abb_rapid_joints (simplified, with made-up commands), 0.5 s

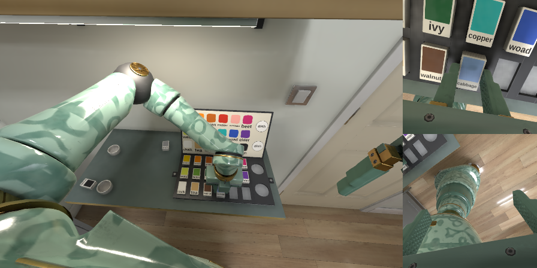R joints 108 49 -72 132 -111 131 -140, 294 -186 346, 0 0 -100, 0 -100 0, 110. L joints 94 17 -123 108 -120 69 -85, 358 64 29, -1 0 -100, 34 -94 0, 29. Torso joints 427. Base. Head 24 46. Camera 112 33 565, 63 28 -72, 41 -91 0
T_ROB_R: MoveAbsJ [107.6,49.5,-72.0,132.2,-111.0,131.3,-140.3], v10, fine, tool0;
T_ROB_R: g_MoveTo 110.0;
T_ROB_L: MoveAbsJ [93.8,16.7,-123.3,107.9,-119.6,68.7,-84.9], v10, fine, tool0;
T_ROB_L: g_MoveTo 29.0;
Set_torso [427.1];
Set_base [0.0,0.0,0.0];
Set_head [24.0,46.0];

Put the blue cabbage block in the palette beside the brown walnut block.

T_ROB_L: MoveAbsJ [93.3,16.6,-123.5,107.4,-119.9,68.3,-84.8], v10, fine, tool0;
T_ROB_L: g_MoveTo 44.0;
Set_base [0.1,0.1,0.0];
Set_head [23.9,45.9];
